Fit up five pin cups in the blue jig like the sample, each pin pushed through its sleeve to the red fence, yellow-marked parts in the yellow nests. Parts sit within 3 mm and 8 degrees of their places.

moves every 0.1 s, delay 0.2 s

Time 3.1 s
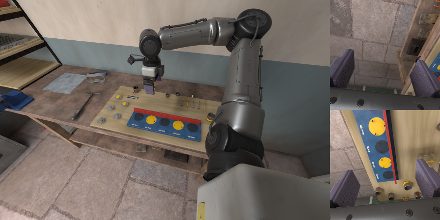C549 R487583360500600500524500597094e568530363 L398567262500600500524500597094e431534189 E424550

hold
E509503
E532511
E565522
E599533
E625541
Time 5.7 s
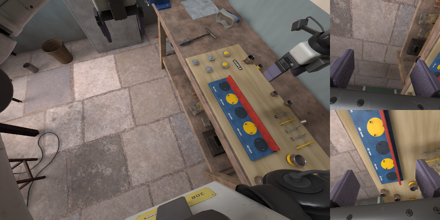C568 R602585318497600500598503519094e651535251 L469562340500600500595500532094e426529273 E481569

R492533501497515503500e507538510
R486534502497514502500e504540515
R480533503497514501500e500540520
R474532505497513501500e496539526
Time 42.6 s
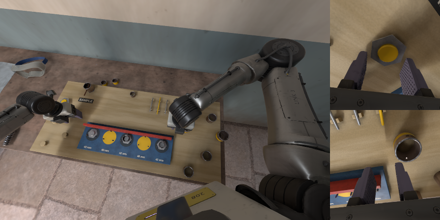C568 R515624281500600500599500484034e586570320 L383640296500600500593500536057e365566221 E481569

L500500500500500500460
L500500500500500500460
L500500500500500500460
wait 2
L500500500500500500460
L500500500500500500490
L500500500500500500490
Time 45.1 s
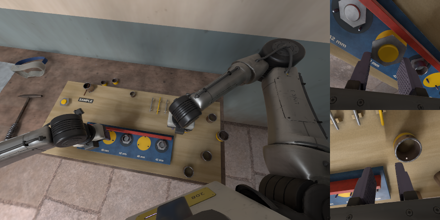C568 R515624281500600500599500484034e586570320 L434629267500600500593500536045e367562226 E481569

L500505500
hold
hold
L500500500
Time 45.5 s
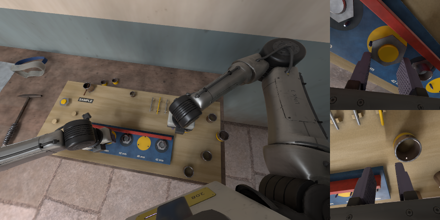C568 R515623281500600500599500484034e586569320 L435633266500600500593500536045e368564227 E481569

L500501500
L500504500
L500506500
L500506500
L500505500
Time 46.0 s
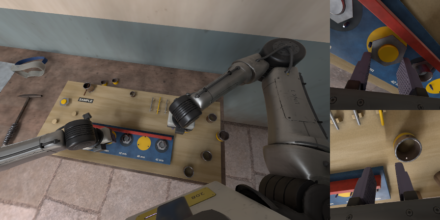C568 R515624281500600500599500484034e586569320 L435634266500600500593500536045e368565227 E481569

L500505500
L500506500
L500506500
L500505500
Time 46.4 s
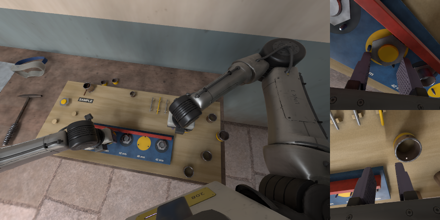C568 R515624281500600500599500484034e586569320 L435637266500600500593500536045e368566227 E481569

hold
hold
L500500500500500500511
hold
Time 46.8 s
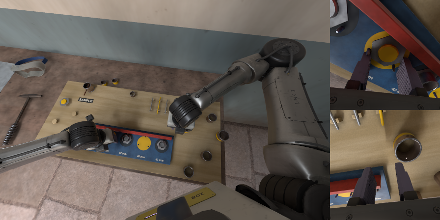C568 R515624281500600500599500484034e586569320 L435638266500600500593500536045e368567227 E481569

hold
hold
hold
hold
L500499500
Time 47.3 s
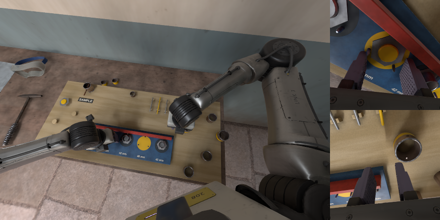C568 R515624281500600500599500484034e586569320 L435638266500600500593500536056e368567227 E481569

L500490500
L499479501
L490469507
L479465514e495477485
L463475524
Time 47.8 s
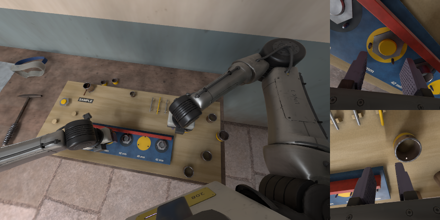C568 R515624281500600500599500484034e586569320 L434630267500600500593500536056e367563225 E481569

L451490533
L445500537
L444500538
L443500538
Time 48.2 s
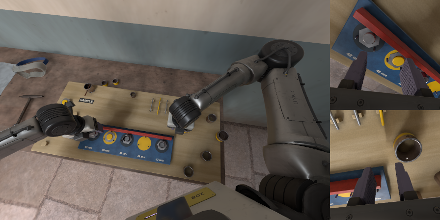C568 R515625281500600500599500484034e586570320 L416625279500600500593500536056e365560218 E481569

L443501538e502500506
L444503538e504500512
L444505538e506502518
L445508537
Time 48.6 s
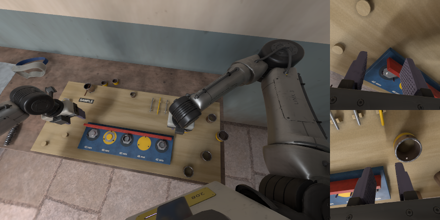C568 R515624281500600500599500484034e586570320 L392625295501600500593500536056e365560220 E481569

L448511535
L456514530
L466515524
L480517514
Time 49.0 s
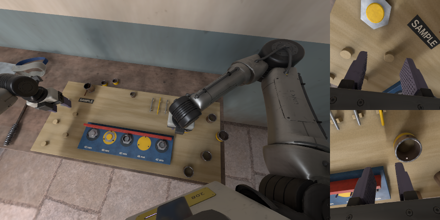C568 R515624281500600500599500484034e586570320 L371629309501600500593499536056e369564230 E481569

L491516507
L498511502
hold
L500501500
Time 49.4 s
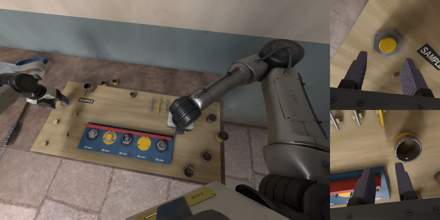C568 R515625281500600500599500484034e586570320 L366635313500600500593500536056e371567234 E481569

hold
L500502500
L501507499
L501512499
L501513499
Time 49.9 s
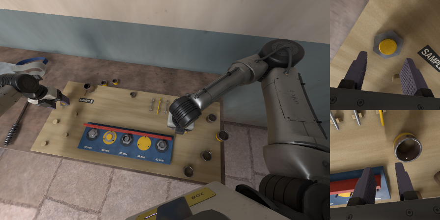C568 R515625281500600500599500484034e586570320 L366635313500600500593500536056e371568234 E481569

L501511500e502500503
Le501499502
L500502501
hold
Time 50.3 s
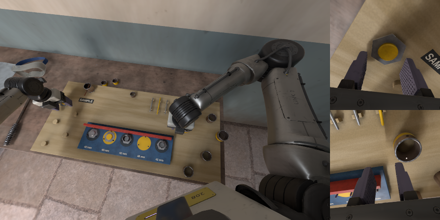C568 R515625281500600500599500484034e586571320 L366641313500600500593500536056e372570235 E481569

hold
L500500500500500500460
L500500500500500500460
L500500500500500500460
hold
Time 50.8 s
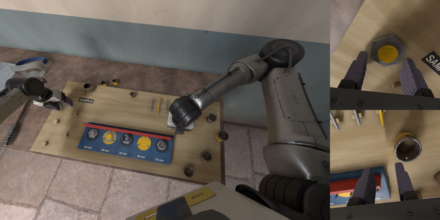C568 R515624281500600500599500484034e586570320 L366640313500600500593500536056e372569235 E481569

L500500500500500500460
L500500500500500500490
L500498500500500500490
L500490500500500500490
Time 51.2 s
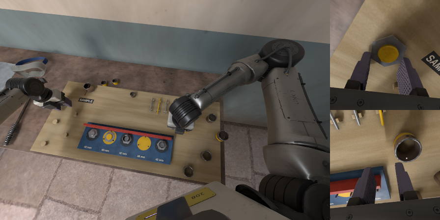C568 R515624281500600500599500484034e586570320 L366640313500600500593500536045e372569235 E481569

L503481499
L514473494
L527470486
L543475479
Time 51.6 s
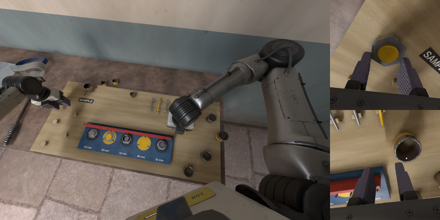C568 R515624281500600500599500484034e586570320 L367635312500600500593500536045e370566233 E481569

L554484474e493486483
L559491472
L560494471
L560498471
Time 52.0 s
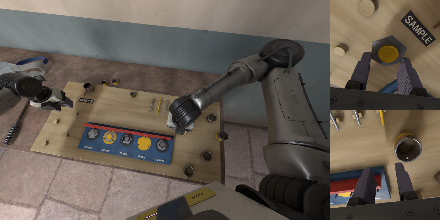C568 R515624281500600500599500484034e586570320 L386626303499600500593500536045e367560225 E481569

L561500471
L561501471e504496509
L561501471
L560500471
